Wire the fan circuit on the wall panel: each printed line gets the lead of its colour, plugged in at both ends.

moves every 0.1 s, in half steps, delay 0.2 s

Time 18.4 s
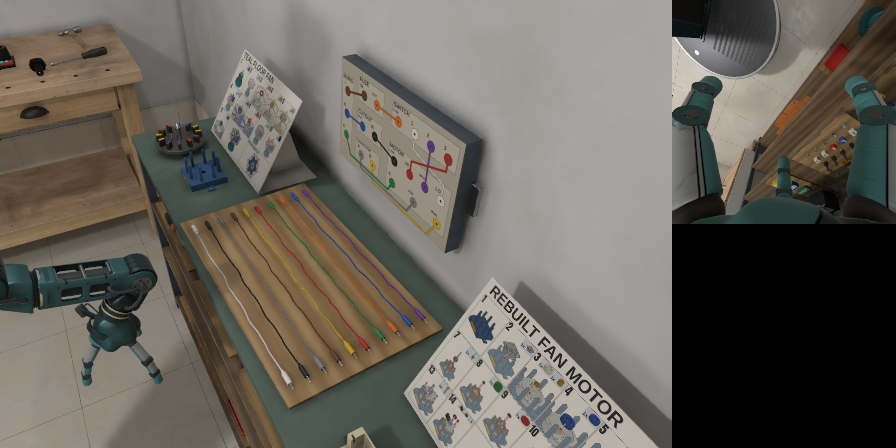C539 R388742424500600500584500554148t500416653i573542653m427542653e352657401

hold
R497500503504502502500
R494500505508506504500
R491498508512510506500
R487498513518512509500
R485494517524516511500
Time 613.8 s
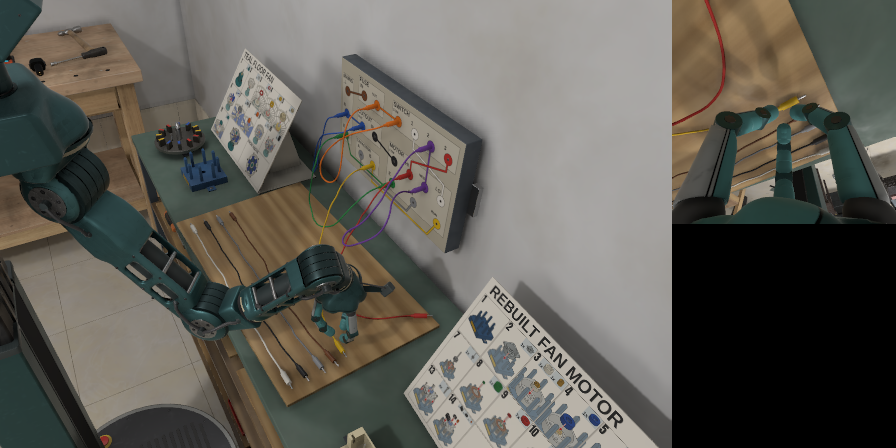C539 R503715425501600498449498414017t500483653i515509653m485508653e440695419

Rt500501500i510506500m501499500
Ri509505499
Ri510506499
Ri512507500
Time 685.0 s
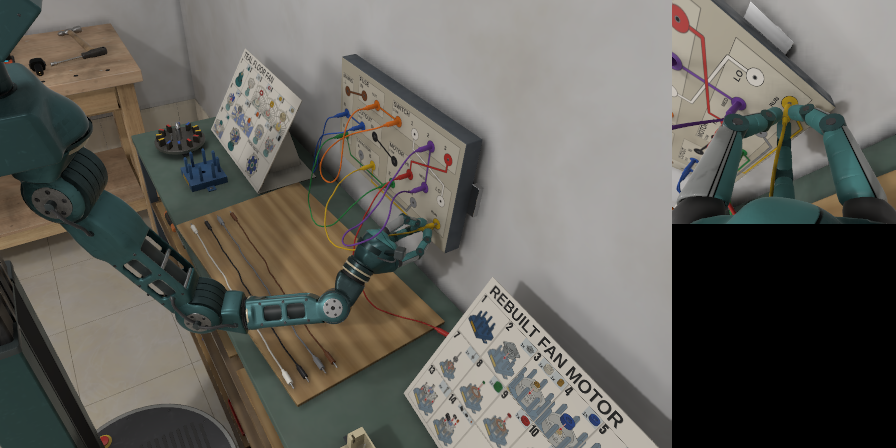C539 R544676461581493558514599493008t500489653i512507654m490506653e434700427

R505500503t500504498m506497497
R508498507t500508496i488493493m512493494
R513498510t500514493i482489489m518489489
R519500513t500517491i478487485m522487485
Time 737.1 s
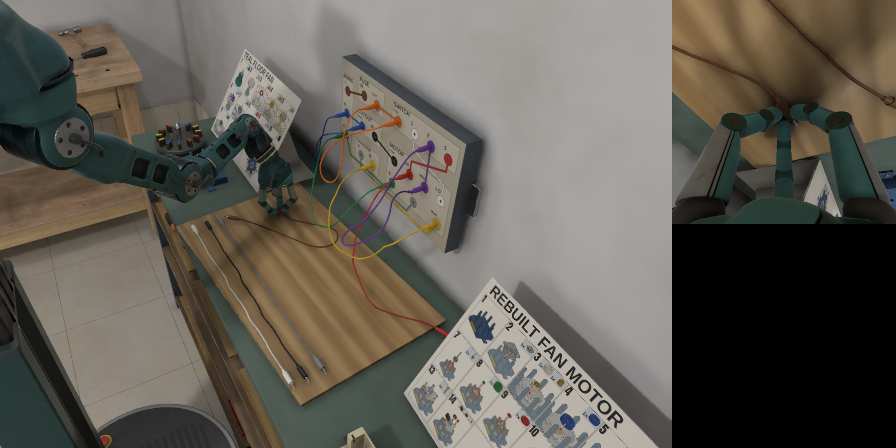C539 R461723539507600504409504542012t500488652i515509652m489506653e414662483

R476500512501520504500t500500501
R488500507t500499502
R495500504500504500500t500499503
hold
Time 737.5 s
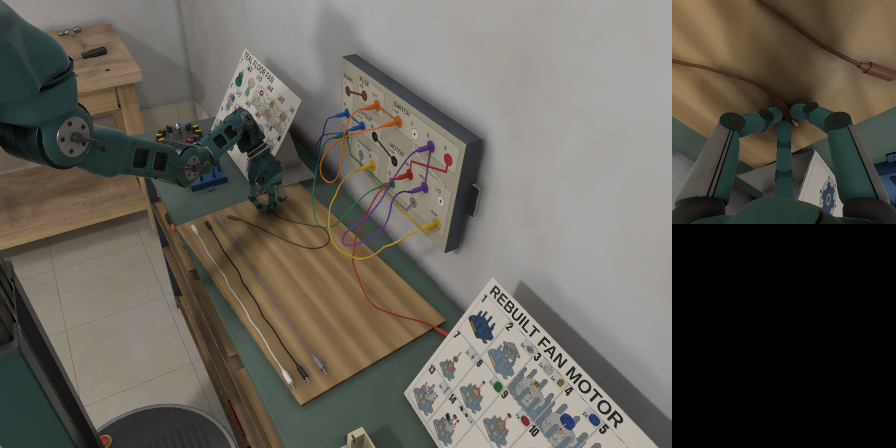C539 R455723542505600503418502557012t500488652i516509653m489506653e413656489

hold
Ri500500499
Rt500500499
Rt500501497
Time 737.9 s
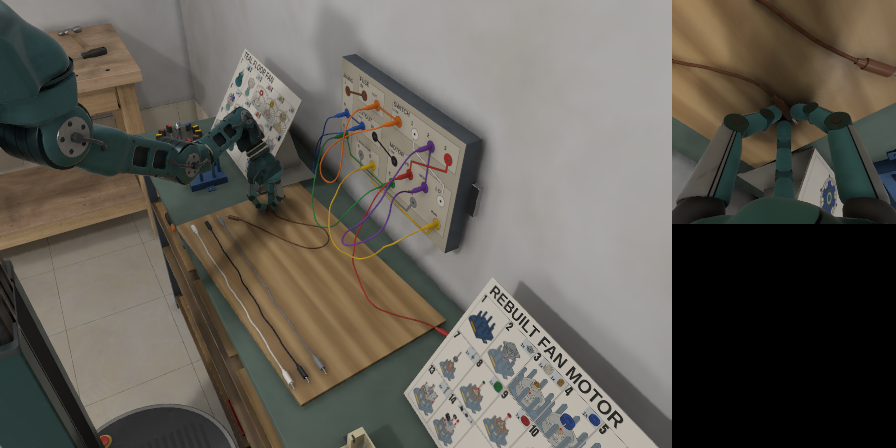C539 R455722542505600503418503558012t500487654i516509653m489506653e413655490

Rt500501496
Rt500501496
R500498500
R500490500t500500501i499499500
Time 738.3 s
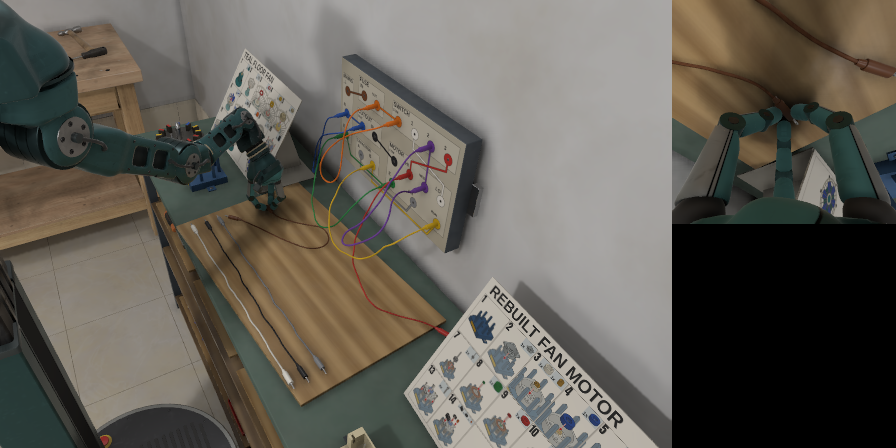C539 R455723542505600503418502558012t500488651i516509652m489506653e413655490

R500480500t500499503
R500468500
R500466500
R499478498
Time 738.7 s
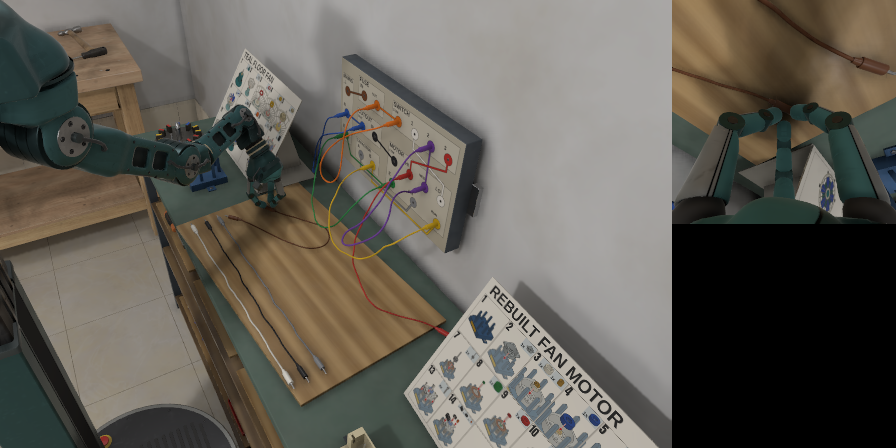C539 R455720542505600503418502558012t500488652i515509652m489506653e413656490

hold
hold
hold
hold
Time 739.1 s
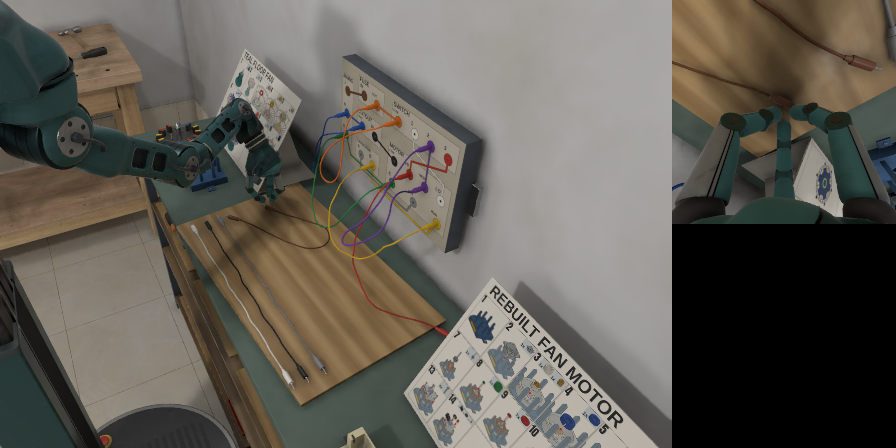C539 R455716542505600503418502558012t500488652i515509652m489506653e413657489

R496500498500494500500
R491500495498488501500
R481500489498482501500
R476498486498476501500
R471500483498472501500
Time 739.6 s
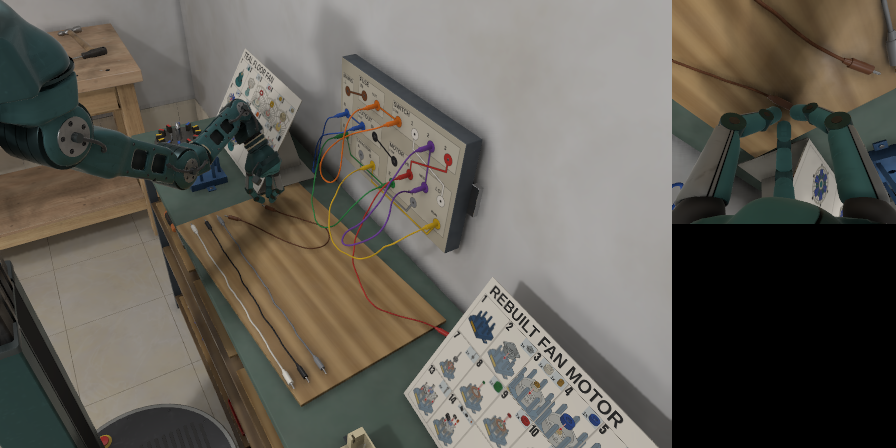C539 R454716541504600502416502554012t500488652i515509652m489506653e412658488

R468500482498468501500
R466500481498466501500
R465500479498464501500
R465500479498464501500
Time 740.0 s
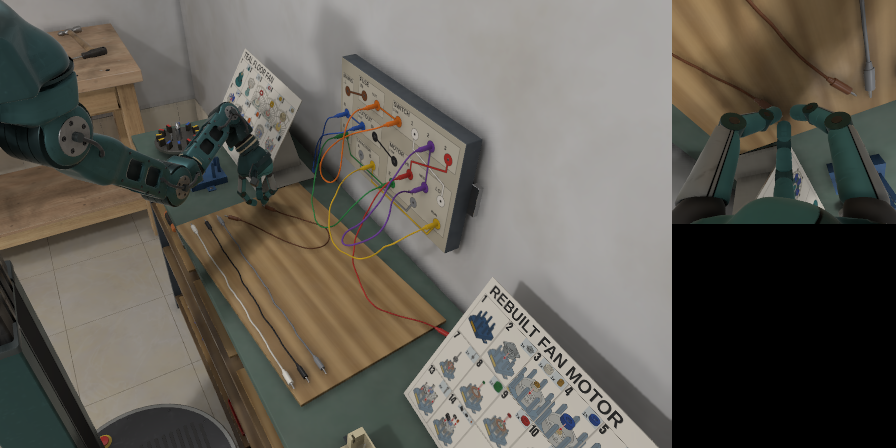C539 R448716538503600502407502536012t500488652i515509652m489506653e408666482

R466500481497464503500
R466500481497466503500
R468500482498466501500
R469500484498470501500
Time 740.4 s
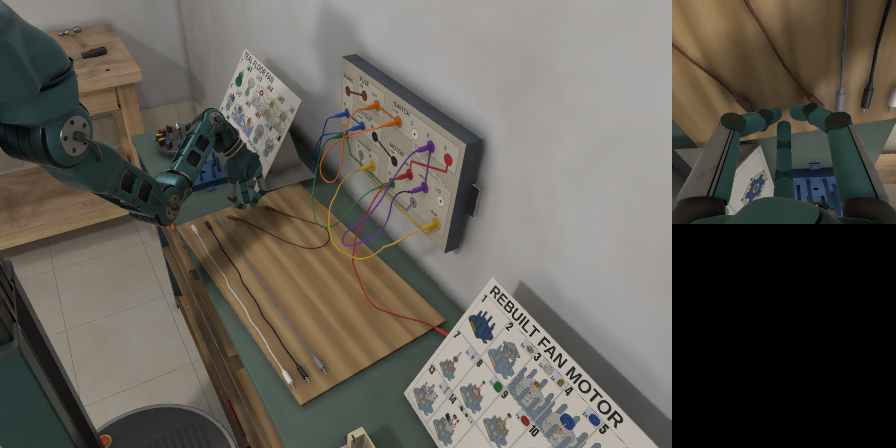C539 R440716534502600501401501511012t500488652i515509652m489506653e403673474

R474500487498476501500
R481500489498482501500
R487500493498486501500
hold
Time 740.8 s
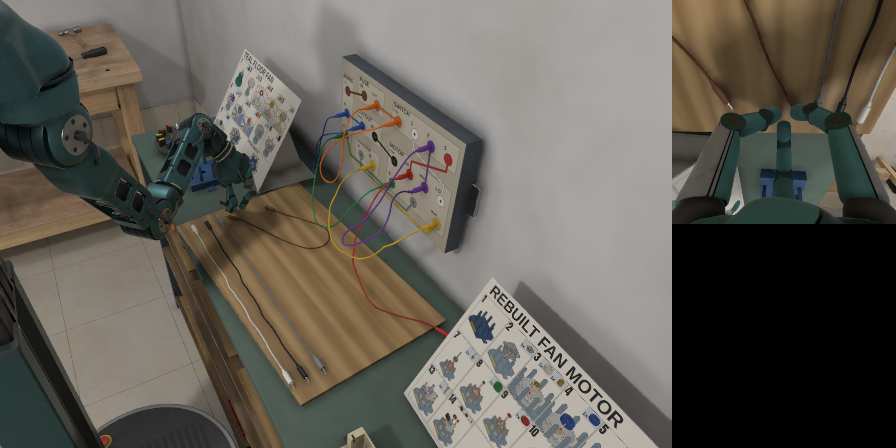C539 R434716531501600500401501489012t500488652i515509652m489506653e399677468

hold
R500500500
hold
hold
hold
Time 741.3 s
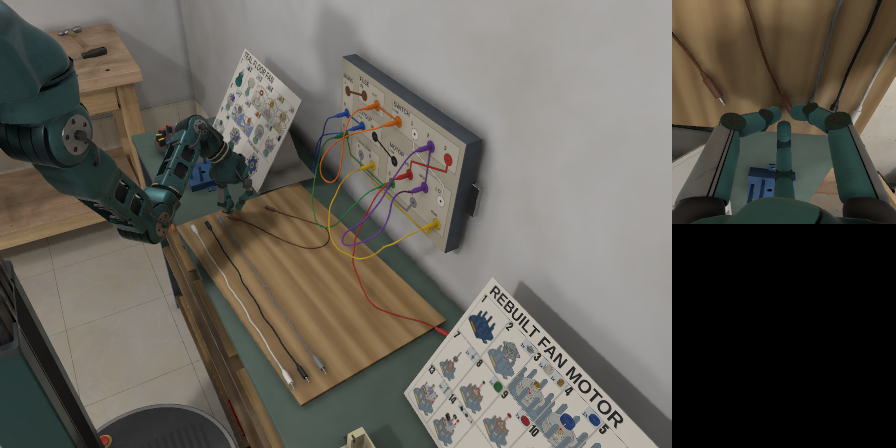C539 R432716530500600500401500483012t500488652i515509652m489506653e399678467

hold
R504506499
R507514497
R511518494501500502500
R510516497503500500500
R507518497
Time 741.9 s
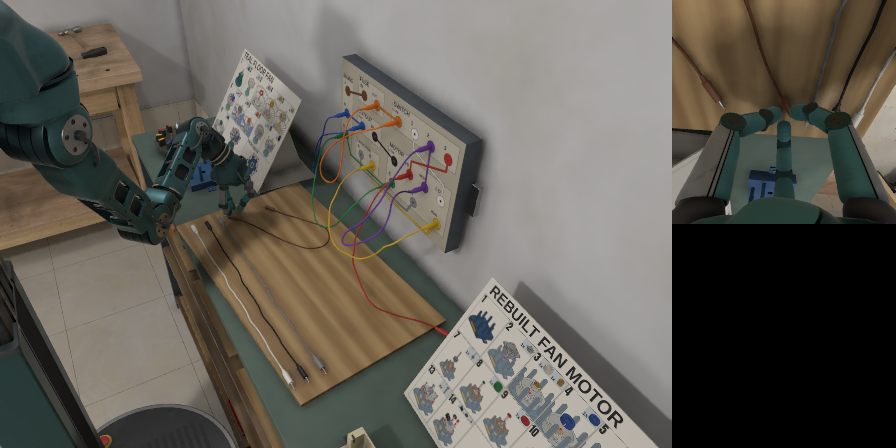C539 R433718530500600500401500483012t500488652i515509652m489506653e399678466

R504520499
R500518500
R498512501
hold
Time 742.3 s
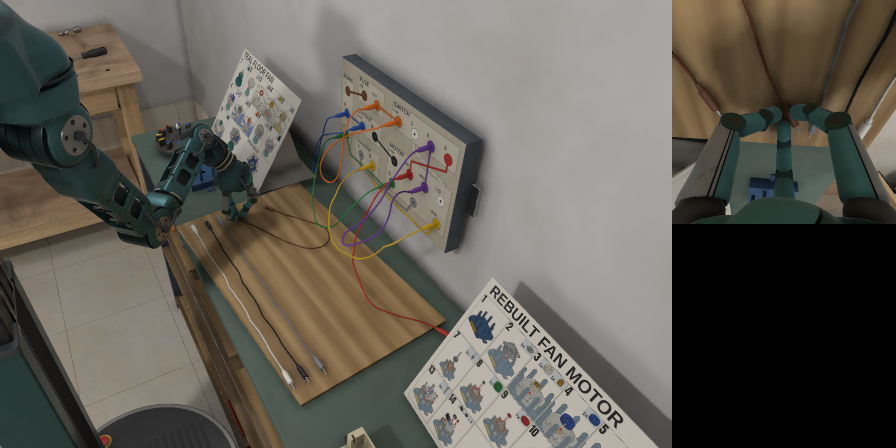C539 R434722529500600500401500483012t500488652i515509652m489506653e399679464

hold
Ri501501500
hold
hold
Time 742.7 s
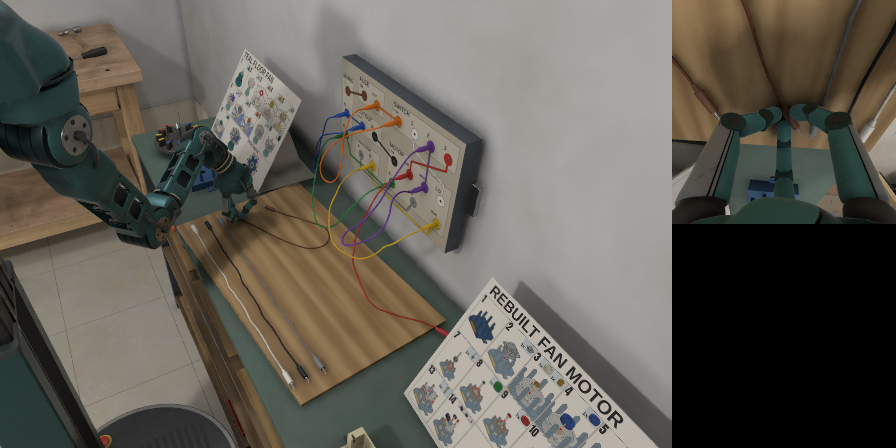C539 R434723529500600501401500483012t500488652i515509652m489506653e399679464

hold
hold
R503500503500510500500i499500500
R506500508500520500500
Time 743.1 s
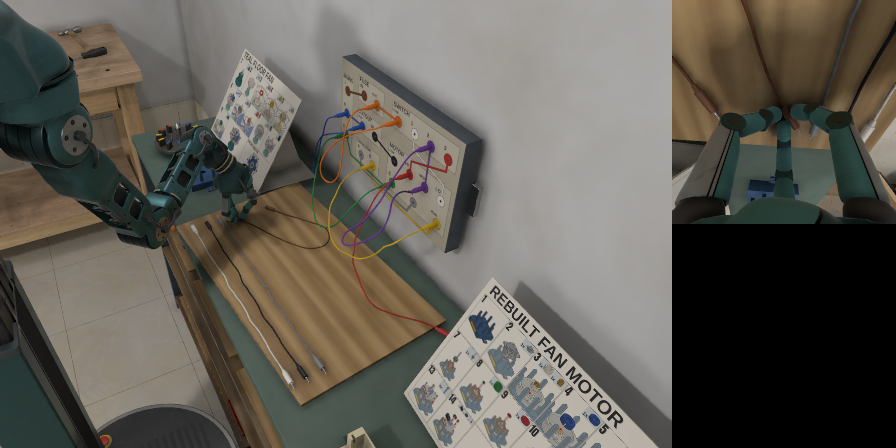C539 R434723530500600501401500483012t500488652i516509652m489506653e399679464

R509500514500528500500
R511500517500534500500
R511500520500536500500
R512502518500538500500i499499500
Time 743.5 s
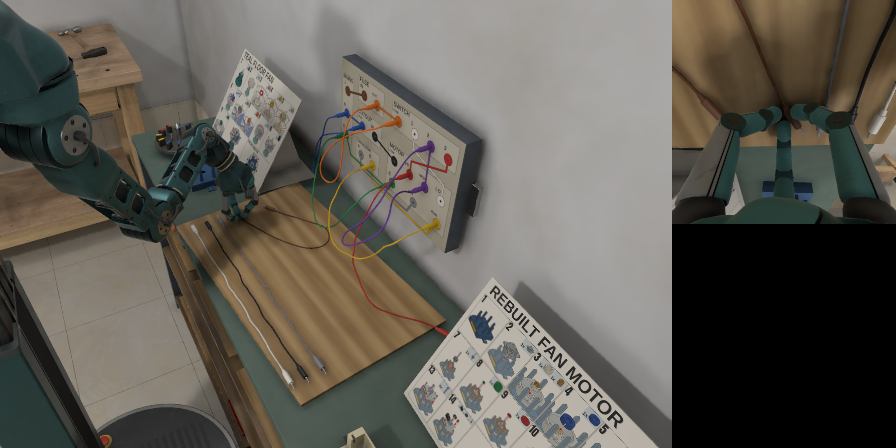C539 R436723531500600501400500499012t500488652i516509652m489506653e400677467

R511502517500538500500i498499500
R511500517500538500500
R509500518500538500500i497498500
R509502518500536500500
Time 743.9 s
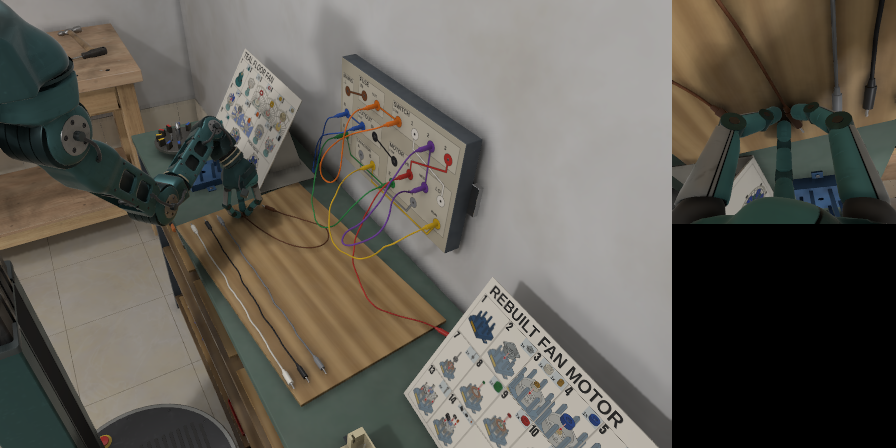C539 R438723535500600501403500526012t500488652i516509653m489506653e402672475

R509502514500530500500
R506500511500522500500
R503500507500512500500i500500499
Ri502501499
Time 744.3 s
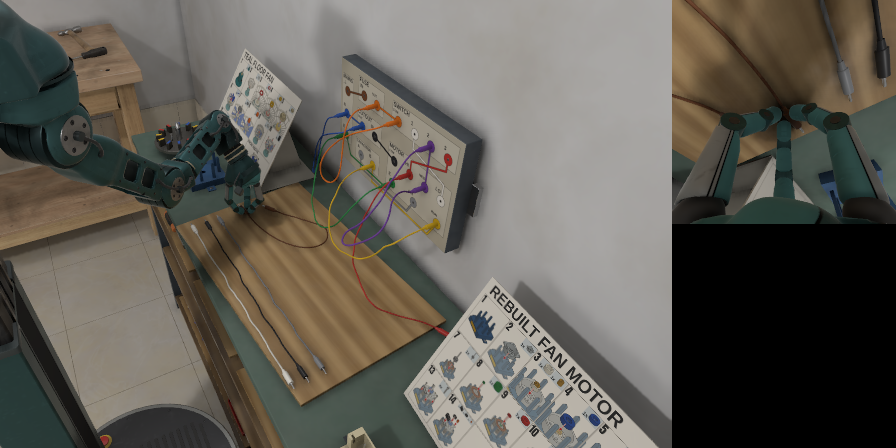C539 R440723538500600501412500548011t500488652i514508653m489506653e405666482

R500502500i503502499
Ri504502499
Ri501501500
Ri499500501
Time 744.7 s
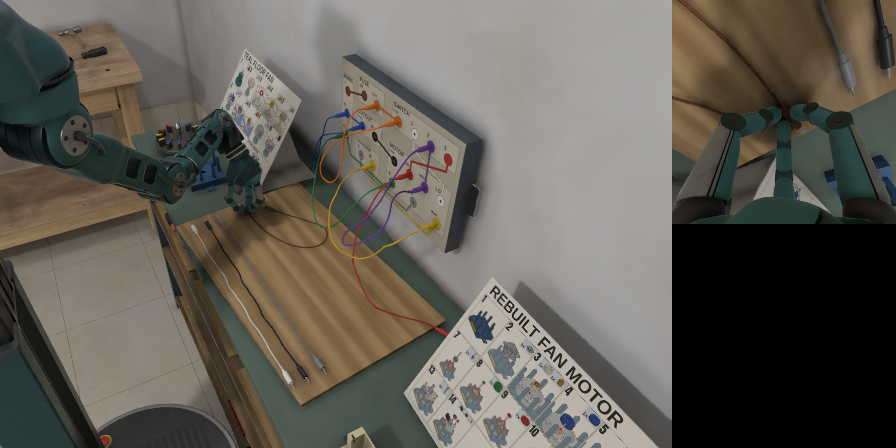C539 R440723538500600501414500551012t500488652i516509652m489506653e406664484

hold
hold
hold
Ri498499500
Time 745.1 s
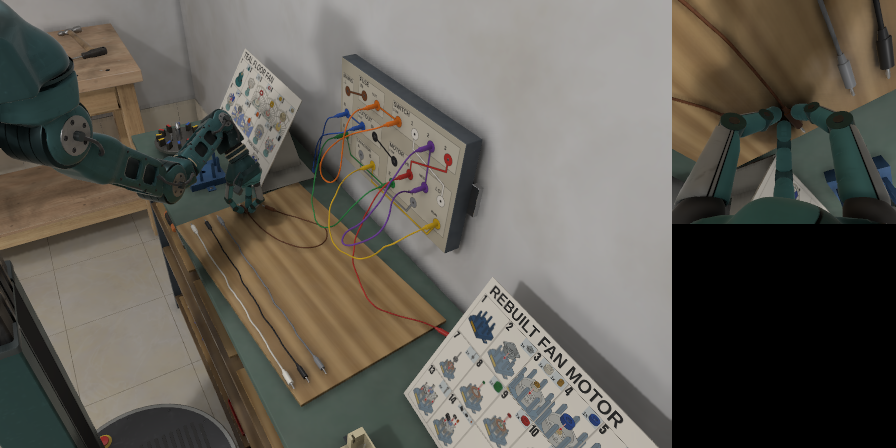C539 R440723538500600501414500551013t500488652i516509652m489506653e406664484

R500498500
R500492500i498499500
R500482500
R500470500i500500501
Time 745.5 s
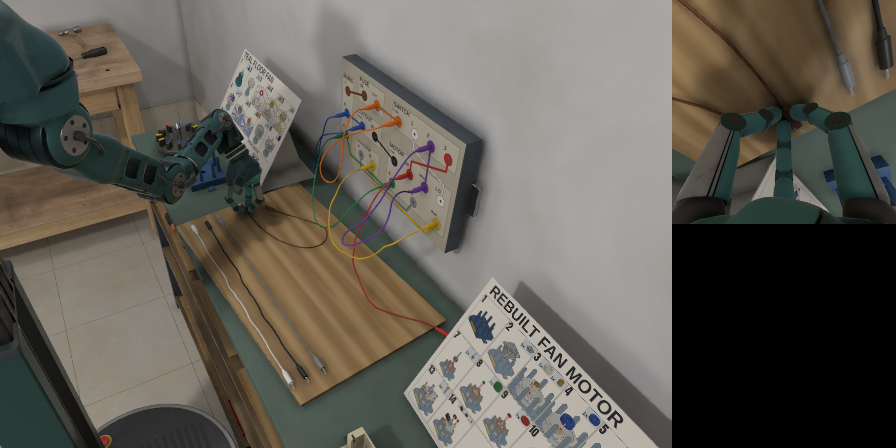C539 R440722538500600501414500551012t500488652i515509652m489506653e406664484

R500466500i501501500
R500478500
hold
hold
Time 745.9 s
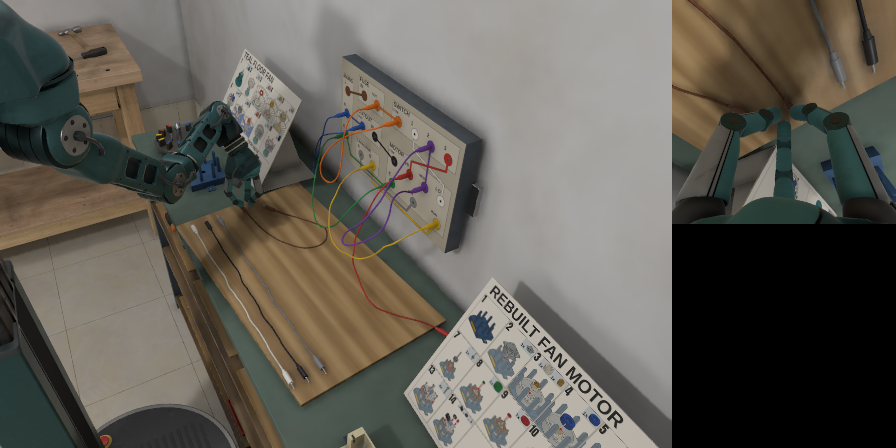C539 R440717538500600501414500551011t500488652i515508653m489506653e406664484

hold
hold
R502498499506504501500
R502498499508510501500
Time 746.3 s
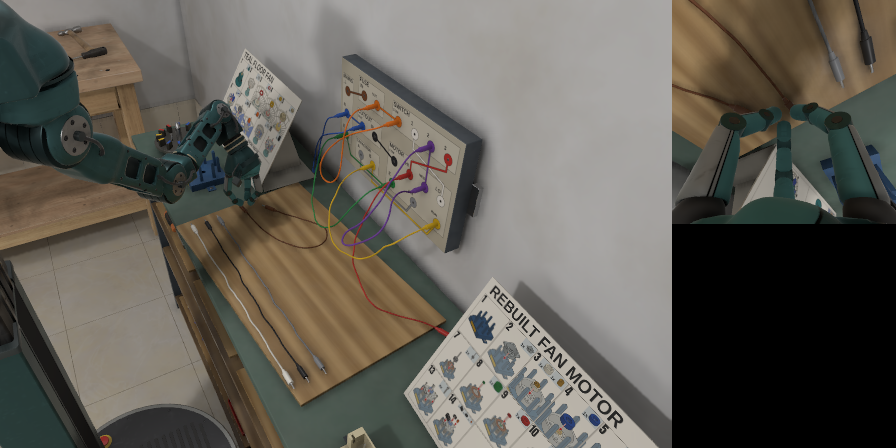C539 R440716538500600501414500551012t500488652i515509652m489506653e406664484

R502498499514516501500
R500498500518520501500
R499500498524524501500
R499500498524526501500
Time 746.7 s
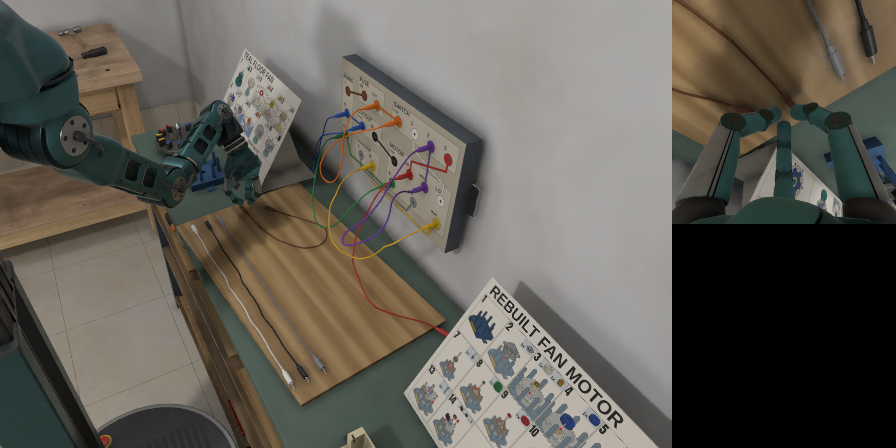C539 R440716539500600509419495558012t500488652i515509652m489506653e406666482

R500498497525528503500
R500498500525530503500
R500500500525530503500
R499500498524530504500
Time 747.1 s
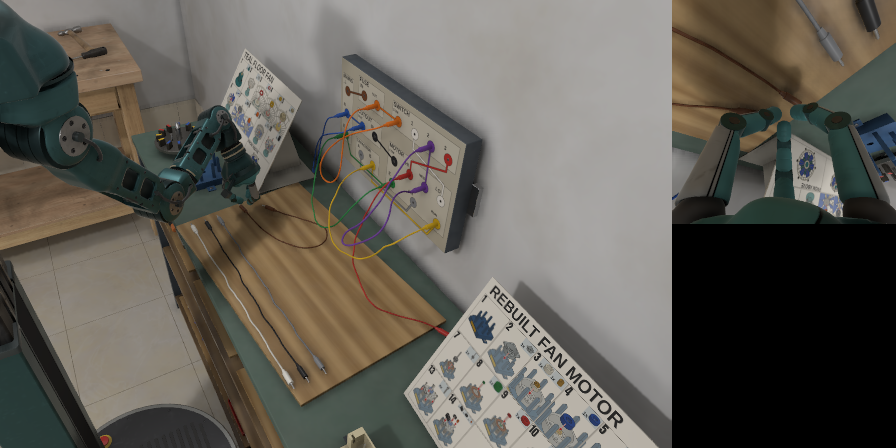C539 R440716539503596526431483571012t500488652i515509652m489506653e405671476

R499500498522530505500
R500498500522532505500
R500500500522532505500
R500500500522532505500
